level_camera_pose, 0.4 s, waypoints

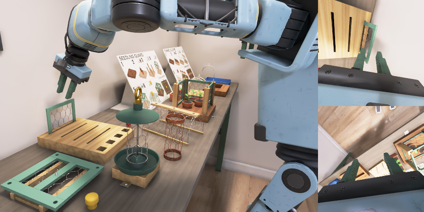R 449 103 1168, 0 100 1, -71 1 -70, 66. L -315 216 750, -41 90 15, -85 -43 31, 28. Base. Camera 1225, 1 32 95, 100 -4 0
R612526542500600501429501430066 L421554438459590515415457531028 B500500500

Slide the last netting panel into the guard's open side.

L416565440458589515416455531028
